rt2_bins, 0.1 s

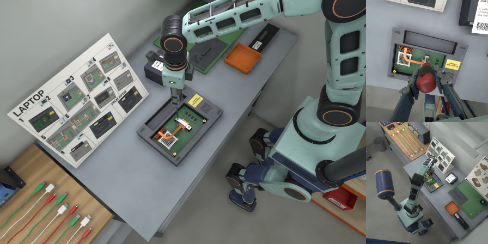R 461 234 189, -1 -1 -100, 44 -90 0, 31. Base. Camera 179 574 884, 27 -36 -89, -79 -61 0

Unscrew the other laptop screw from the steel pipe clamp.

0 128 128 128 127 127 84 254 128 128 128
